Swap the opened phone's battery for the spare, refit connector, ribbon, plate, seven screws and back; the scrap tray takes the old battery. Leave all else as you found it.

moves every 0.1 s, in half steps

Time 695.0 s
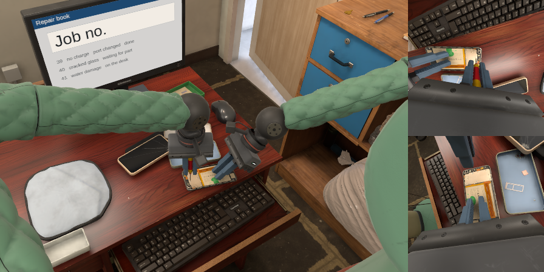C546 R514708412436574478467500594013e662611423 L496699407501600500400501492013e401594338

L498498499500390500500e502518501
L498498496498386499500
L500496497498388499500e498518499
Re488508505 L500498497500394500500
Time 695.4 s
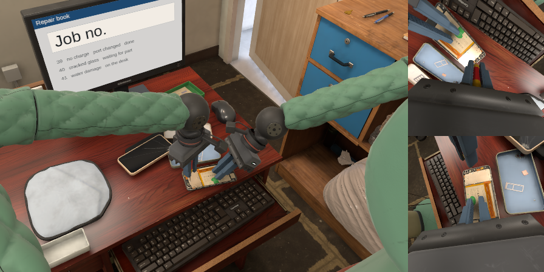C546 R514708412436574478467500594013e662611423 L496699406501600500446500416013e401597337

L500500497499428502500
hold
L500504497502494501500
L498500499502500501500
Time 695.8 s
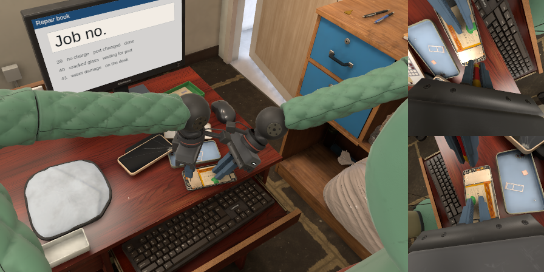C546 R514708412436574478467500594013e662611423 L496700406500600499475499403013e401598338

hold
L498500499
hold
hold
hold
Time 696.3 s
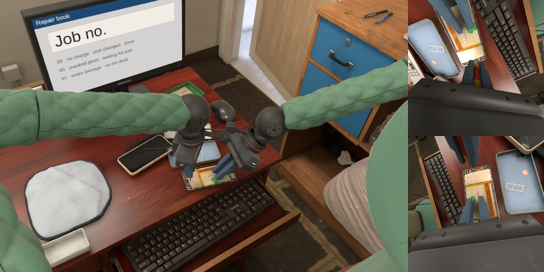C546 R514708412436574478467500594013e662611423 L496700407500600500475500403013e401598338

L500502497502546501500
L498506499500592500500
L498506499500612500500e511500509
L498506499500612500500
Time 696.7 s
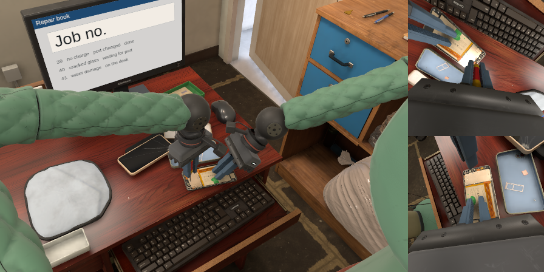C546 R514708412436574478467500594013e661610424 L496700407500600500423500436013e401597338

L498506499500612500500e509492511
L500506497500614500500
L500506497503614500500e511498509
L500506497501614498500
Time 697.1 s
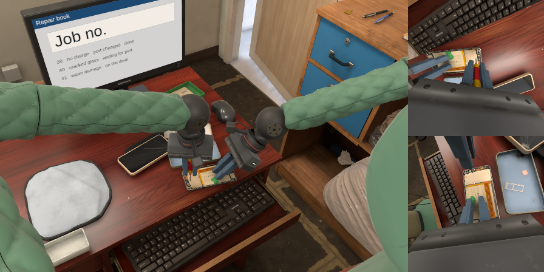C546 R514708412436574478467500594013e662611423 L496700407501600500401501512013e402594339

L498506499500614500500e509500511
L500506497502616501500
L500506497502614501500e512500510
L500506497500616500500e509496511
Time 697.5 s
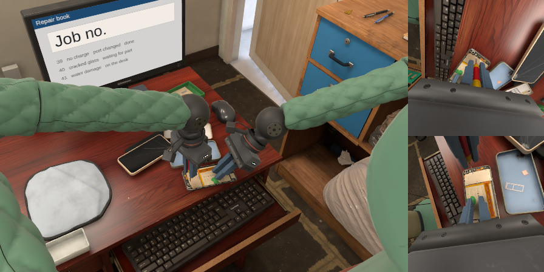C546 R514708412436574478467500594013e662611423 L496700407501600500442501581013e403591340

L498506499500594500500
L497506497500552500500
hold
hold
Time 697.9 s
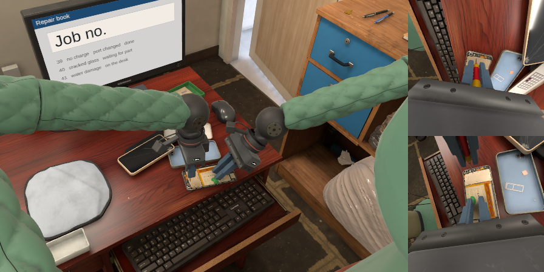C546 R514708412436574478467500594013e661610424 L496700407501600499471501596013e403590340

L500506497502500501500
hold
hold
L497506497500546500500
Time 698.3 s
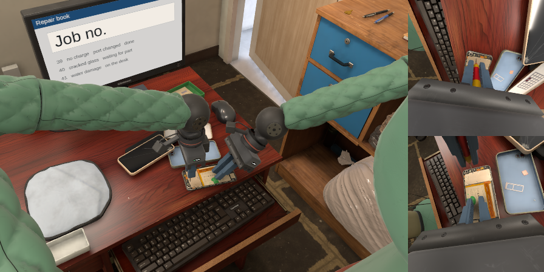C546 R514708412436574478467500594013e661610424 L496700407501600500474500597013e403590340

L497506497500592500500e509506508
L497506497500612500500
L500506497502614501500e512500510
Re485506505 L498506496502614501500
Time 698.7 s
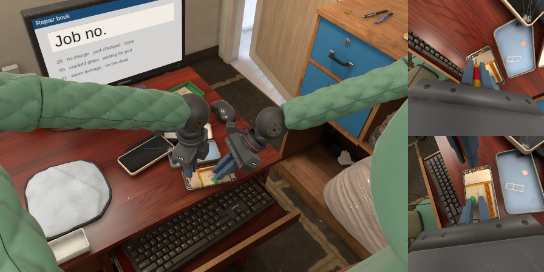C546 R514708412436574478467500594013e661610424 L496700407501600499551501586013e404589341

L497506497500612500500
L497506497500582500500
L497506497500536500500
hold
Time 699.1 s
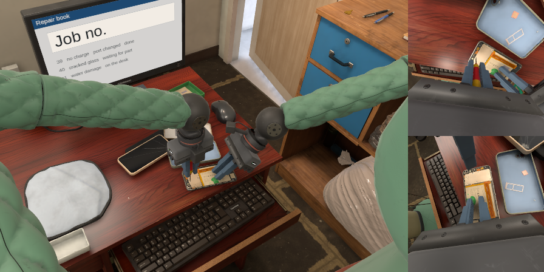C546 R514708412436574478467500594013e661610424 L496700407501600498584500554013e404588341

L500506497500502500500
L500506497502502501500
hold
hold
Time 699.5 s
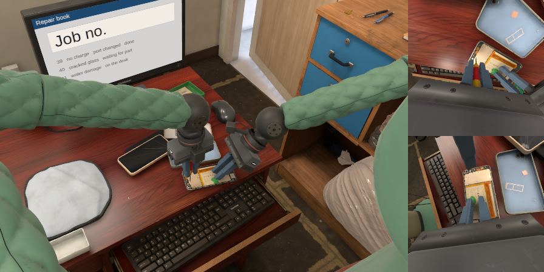C546 R514708412436574478467500594013e661610424 L496700407500600499585500553013e404588341

L498498499
L498488496
L497482492509498508500
L495482488521498515500e513464509
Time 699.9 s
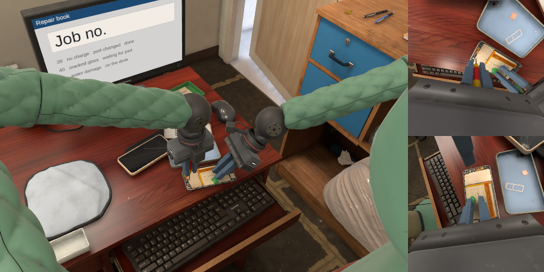C546 R514708412436574478467500594013e661610424 L495698406497600503584501554013e404586341

L477488472536496529500e509454505
L450492457547494538500e504460498
L431498448550496537500e491474489
L422508446548496533500
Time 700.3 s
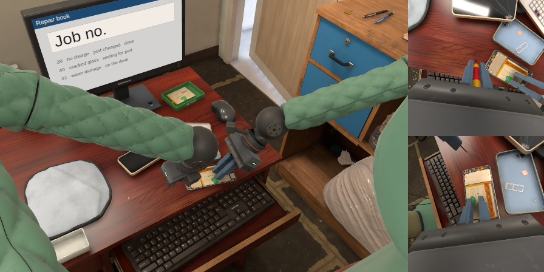C546 R514708412436574478467500594013e661610424 L487698399475592530582503557013e404577340

L418510451546496532500e473530479
L420520452543496532500e455586464
Re490506505 L420526452549496535500e441640443
L424532453555496537500e444666433
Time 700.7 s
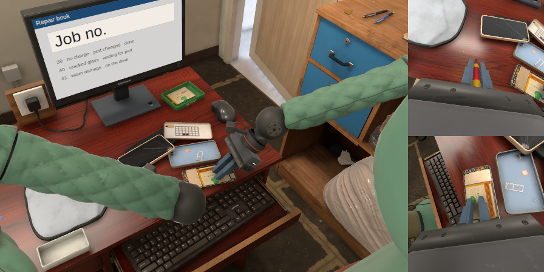C546 R514708412436574478467500594013e661610424 L468702388453565560580502560013e394592331

L448530463549496535500e468654446
L473526474540498530500e492624467
L490516487526498519500e502580483
hold
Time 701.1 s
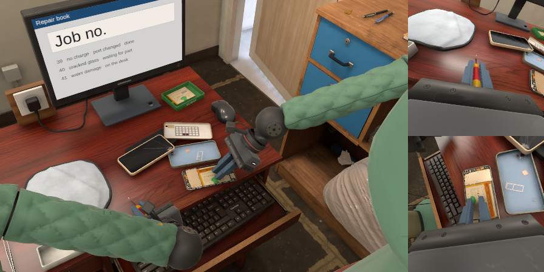C546 R514708412436574478467500594013e661609424 L462707383443539572578500562013e390617323

L500500500
hold
hold
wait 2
L497502500501500498500e495510490
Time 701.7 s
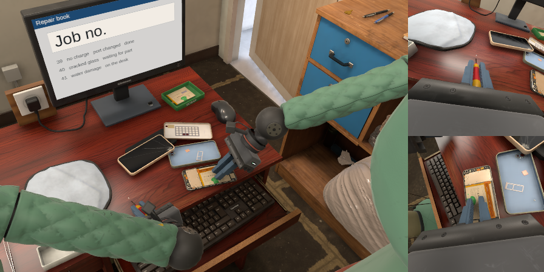C546 R514708412436574478467500594013e661610424 L462707383443539572578501562013e390618322

L494506500e492520482
L496504499502502501500e493516486
Le497506495
L498500499498500499500
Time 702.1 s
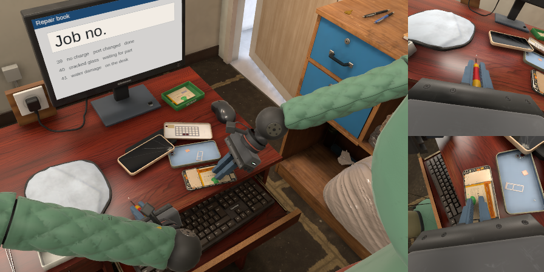C546 R514708412436574478467500594013e661609424 L462708384443538573579500561013e389620320

hold
hold
L496498505e495504493
L493496508e492512485
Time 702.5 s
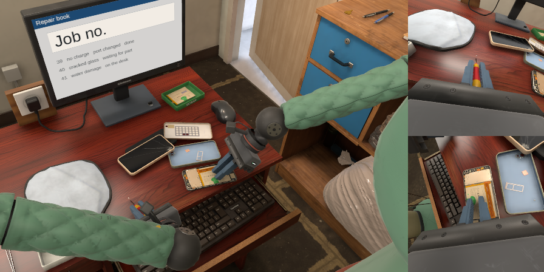C546 R514708412436574478467500594013e661609424 L461708384443539572579500562013e389620319

hold
hold
L498496499
hold
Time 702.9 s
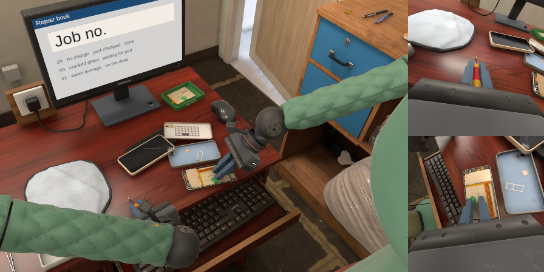C546 R514708412436574478467500594013e661610424 L461707385443539572579500562013e388622318

hold
hold
Le497510492
L498498499e493518483
Le494526479
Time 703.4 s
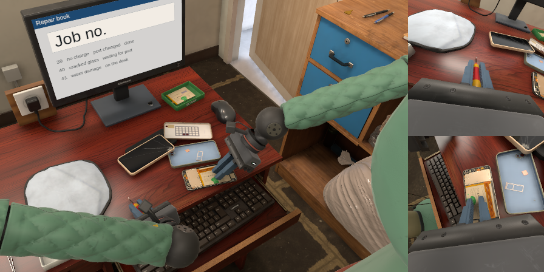C546 R514708412436574478467500594013e661610424 L461707385443539572579500562013e387623316

L497498500e494522482
Le496514489
hold
L500498500
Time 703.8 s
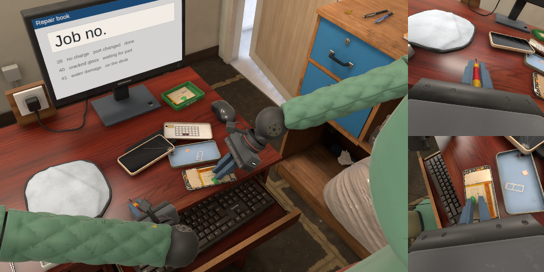C546 R514708412436574478467500594013e661610424 L460707385443539572579500562013e386626313

hold
L498498499
hold
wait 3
L498490499
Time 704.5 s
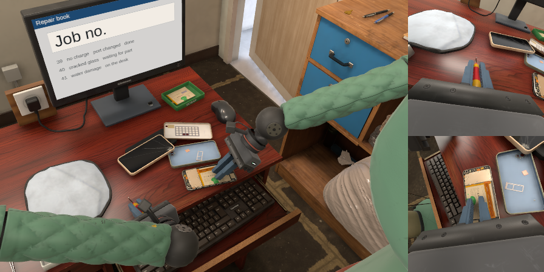C546 R514708412436574478467500594013e661610424 L460707385443539572579500562013e386626313

L498486499
L500488497
hold
L501496498
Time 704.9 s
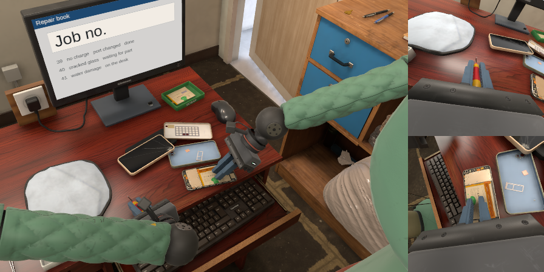C546 R514708412436574478467500594013e661610424 L460706385443539572579500562013e386625313

hold
hold
hold
R504484498
R504462498501500496487 L501500498498500499500
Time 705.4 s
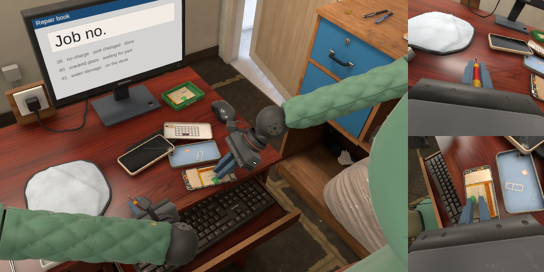C546 R514706412437574478467500594013e662609423 L460706386443539572579500562013e386625313

R470456492508494488500 L501500498497500497500
R430468480512488476500 L501500496497500497500
R397484472516484469500e343482568
R385496471519484466500e318478567
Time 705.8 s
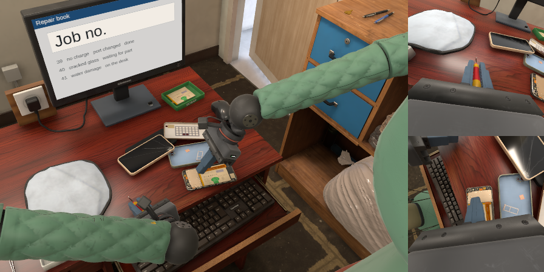C546 R502701409449584479460498592000e645605432 L460706385444541572579500562013e385625312

R384500472519484466500e307478555
R389498473520486467500e306482538
R387494471520484467500e299478525
R386496470519484469500e294474510
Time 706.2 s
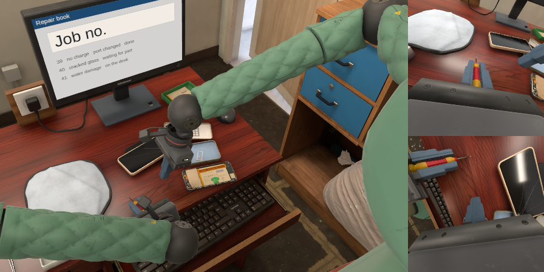C546 R475701403476596489448497585000e605600440 L461706386444541572579500562013e386625313

R384496472517484468500
R392498473517486468500
R414508471515488473500
R445522471510492482500e386510473
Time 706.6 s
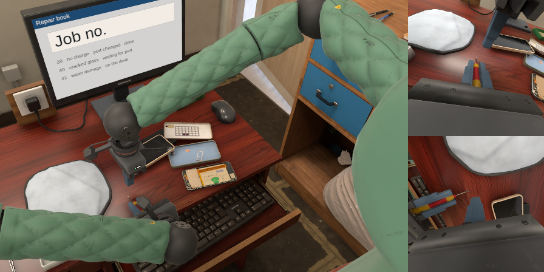C546 R456702398496600497440500580000e567595437 L460706385444541572579500562013e386625313

R480530475507494492500
R506528481504498498500
R512520489
hold
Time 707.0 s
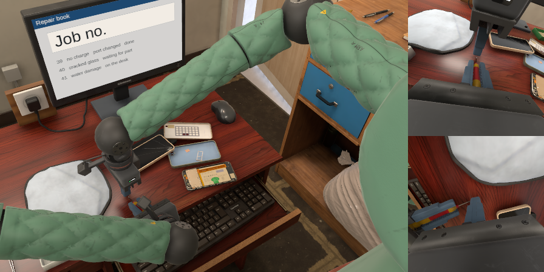C546 R453708394500600500438500579000e559597435 L460706385444541572579500562013e386625313

hold
hold
hold
hold
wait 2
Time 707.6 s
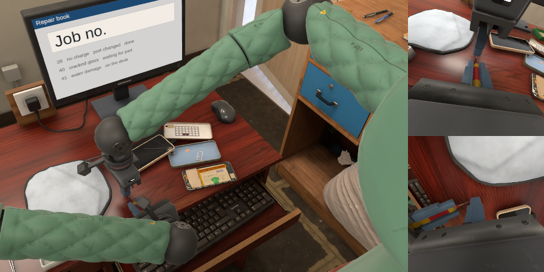C546 R453708394500600500438500579000e559598435 L460706385444541572579500562013e386625313

R504498501 L504496501
hold
R504498501
hold
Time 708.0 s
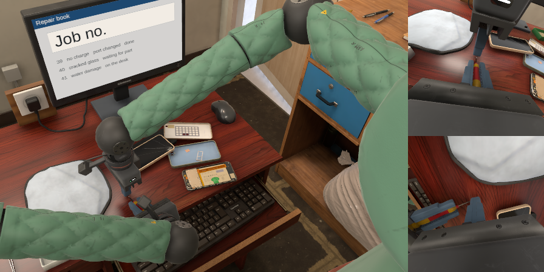C546 R454708394500600500438500579000e560598435 L461706386444541572579500562013e386625313

hold
hold
L504502498
R503498497 L504506498
R504504495
